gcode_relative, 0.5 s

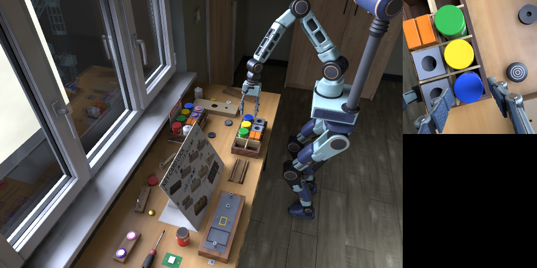R 437 158 117, 1 18 -98, 100 -2 1, 65. Base. Camera 214 1586 1214, 26 -71 -66, -95 -31 -3

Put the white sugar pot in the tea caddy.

G91 G1 X79.7 Y-50.1 Z31.4 A1.9 B0.2 C-18.0 S76.7
